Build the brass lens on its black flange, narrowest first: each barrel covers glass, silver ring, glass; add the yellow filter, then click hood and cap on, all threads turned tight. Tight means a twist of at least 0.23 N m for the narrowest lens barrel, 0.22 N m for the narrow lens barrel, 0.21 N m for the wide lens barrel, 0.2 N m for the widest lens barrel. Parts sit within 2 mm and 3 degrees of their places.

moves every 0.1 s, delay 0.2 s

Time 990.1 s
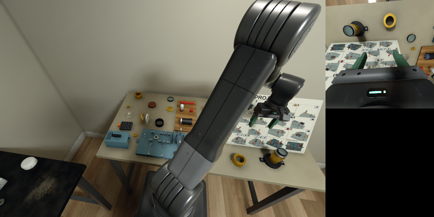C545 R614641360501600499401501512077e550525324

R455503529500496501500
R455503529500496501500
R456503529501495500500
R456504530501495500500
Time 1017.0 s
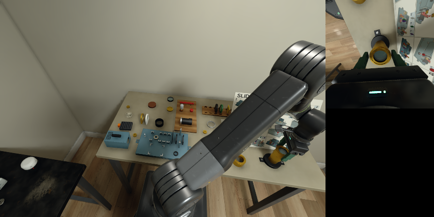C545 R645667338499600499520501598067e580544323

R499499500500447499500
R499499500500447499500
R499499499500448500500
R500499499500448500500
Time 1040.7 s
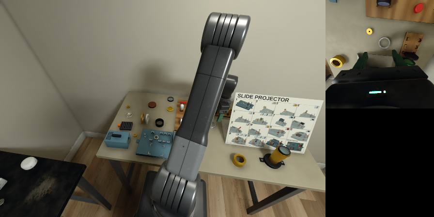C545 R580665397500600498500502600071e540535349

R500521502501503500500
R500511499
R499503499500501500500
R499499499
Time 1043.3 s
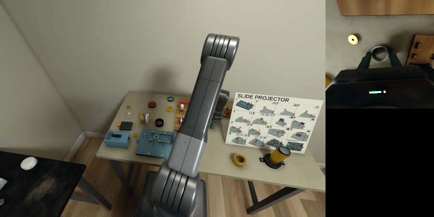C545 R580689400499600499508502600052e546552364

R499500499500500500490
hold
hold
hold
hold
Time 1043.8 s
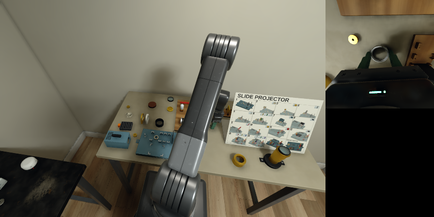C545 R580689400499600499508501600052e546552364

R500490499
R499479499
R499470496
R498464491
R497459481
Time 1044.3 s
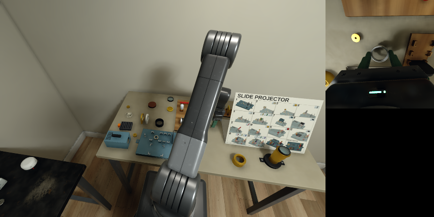C545 R580683400499600499508501600052e545549362

R496457472
R496458466
R499460464
R507464463499500500500
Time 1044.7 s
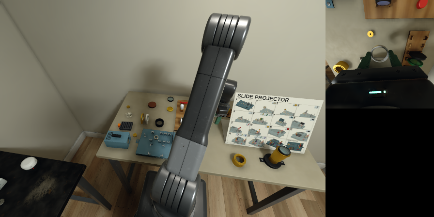C545 R579665391499600500508500600052e541536350

R517468463
R527474464
R535479466
R540484469
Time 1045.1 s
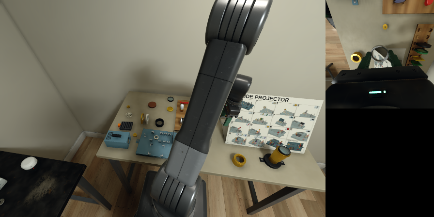C545 R584650375499600500507501600052e538524333

R543487471
R545490473
R546493474
R546495475
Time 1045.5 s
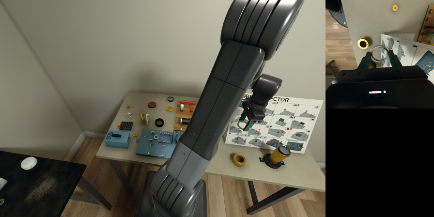C545 R602643361499600499507501600052e544522324

R546495475
R546496475
R546497476
R543500477
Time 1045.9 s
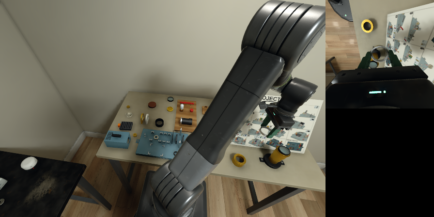C545 R623641350499600499507501600052e555525321

R538504479
R529513484
R519520489
R509522494
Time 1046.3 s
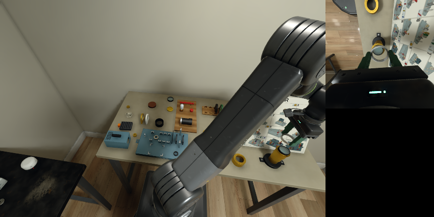C545 R641642340499600499507501600052e566531319

R502519498500500499500
R498511499
R498503500
hold
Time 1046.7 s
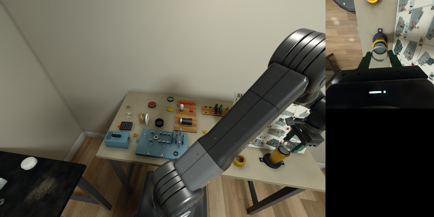C545 R645651338499600499507501600052e573537320

hold
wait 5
R499505499
R499511499
R499514500
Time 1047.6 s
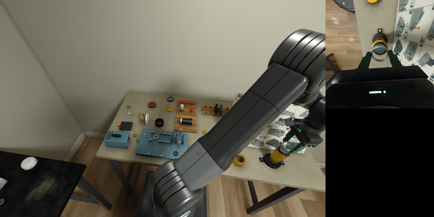C545 R645652338499600499507501600052e574537320

R499514500
R499511500
R499506499
R498502499
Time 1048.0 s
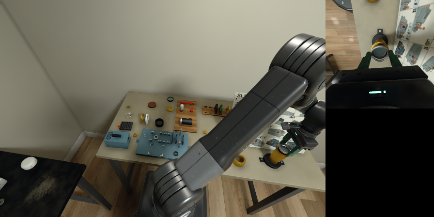C545 R645658338499600499507501600052e576540321

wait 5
R499500500
hold
hold
R498500500500500500515
hold
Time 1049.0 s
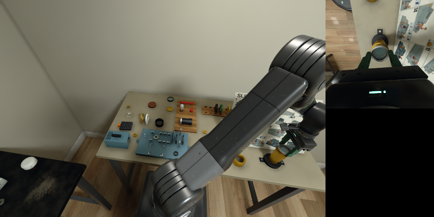C545 R645659339499600499507501600052e577540322

hold
R499500499
hold
hold
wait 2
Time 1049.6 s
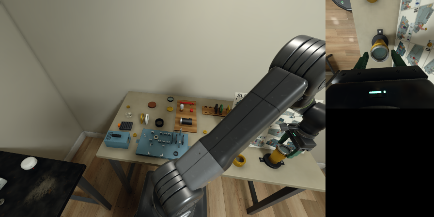C545 R645660338499600499507501600067e577541322

R499490500
R499480500
R497473500500499500500
R494470503500497500497
R484471512500496500500
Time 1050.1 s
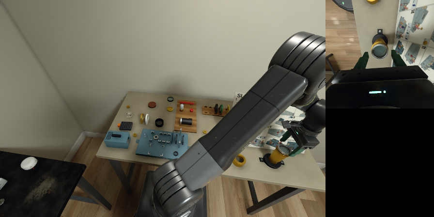C545 R645654339499600499507501600067e575539321

R472475520500495500500
R464480526500493500500
R460484528500492500500
R459487529500493500500
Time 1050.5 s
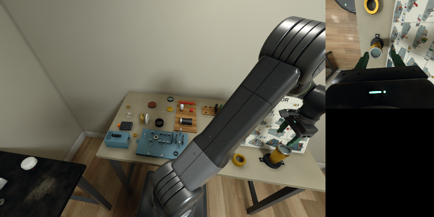C545 R636642345500600499500501600064e566532320

R459489530500493500500
R458490531501493501500
R458492531501493501500
R459494532500493500500
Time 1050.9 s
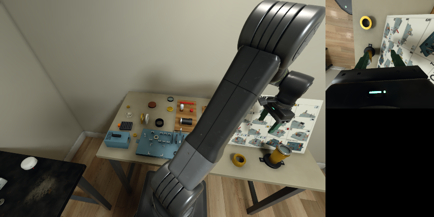C545 R619637359500600498489502599064e553526323

R459496533500493500500
R460497534501493500500
R460499534500493501500
R461501534500493501500
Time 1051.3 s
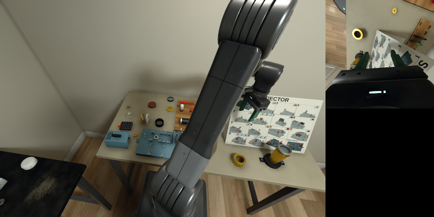C545 R601635374500600499478501598064e543523326

R462502535501493500500
R462504535501493500500
R462505536500493500500
R463506536500493500500
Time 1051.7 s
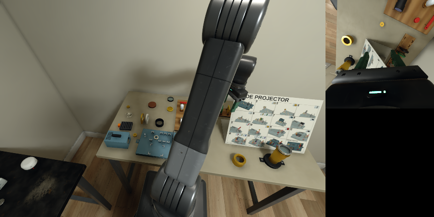C545 R584636390500600499467501595064e536523332

R464508536501493501500
R465508536501493501500
R464509535500493500500
R464510536500493500500
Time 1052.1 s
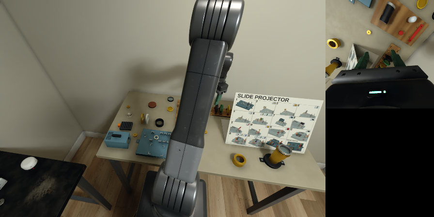C545 R568639406500600499457501590064e530526341

R465511536501493500500
R466512536501493501500
R466513536501493501500
R466514536501493500500
